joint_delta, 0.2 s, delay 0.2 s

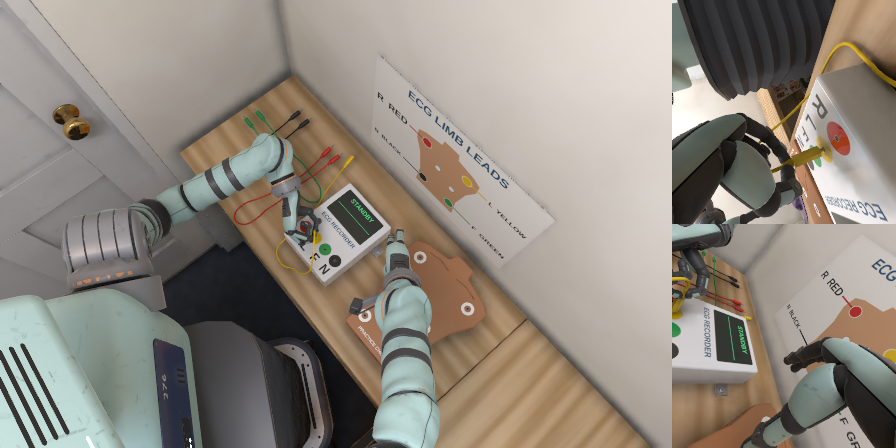R joints 108 6 -120 73 -99 1 -139, 453 198 152, 6 16 -99, 32 93 17, 81, tips 13 -10 103, 18 89 104, 3 90 105. L joints -10 28 20 107 132 -115 -107, 321 307 93, 67 -45 -59, 56 83 0, 0, tips 15 -31 89, 17 -44 91, 6 -38 53. Torso joints 316. Base. Camera 317 -25 1056, 5 34 -94, 97 -23 -3

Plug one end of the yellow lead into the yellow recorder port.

R512489480495517481514500 L504495499479495496484501t501491496i500509495m500500500 B500500500
